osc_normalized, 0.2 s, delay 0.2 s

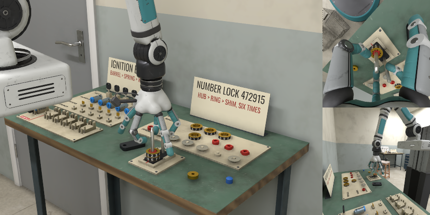R 455 16 71, 1 0 -100, 100 9 1, 47, tips 0 -32 132, 101 -33 139, 19 26 133, -18 25 132, -104 -34 137. Base. Camera -225 -894 593, 58 74 -35, 78 -62 -1

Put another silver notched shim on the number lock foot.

[0.068, -0.041, 0.123, 0.007, 0.006, -0.138, 0.47, 0.000, 0.019, -0.013, -0.015, 0.006, 0.019, -0.007, -0.013, -0.012, 0.011, -0.012, -0.017, 0.013, 0.008, 0.017, 0.000, 0.000, 0.000]
